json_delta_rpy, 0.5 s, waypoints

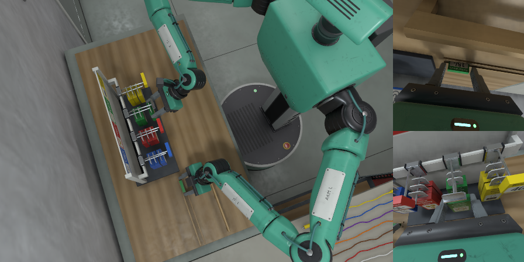R 589 -116 1043, 77 -7 -63, -10 -99 -1, 51. L 604 185 918, 58 -5 -81, 10 100 0, 56. Base. Camera 595 251 2051, -11 -21 -97, -90 44 1

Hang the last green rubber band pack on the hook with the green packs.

{"right": {"position": {"x": 21.3, "y": -1.2, "z": -5.1}, "rotation": {"roll": 0.0, "pitch": 0.0, "yaw": 0.1}, "grip": 0.43}, "left": {"position": {"x": 5.7, "y": -0.8, "z": -8.7}, "rotation": {"roll": 0.2, "pitch": -0.5, "yaw": 0.0}}, "base": {"forward": 0.1, "left": 0.2, "turn_left": 0.0}}
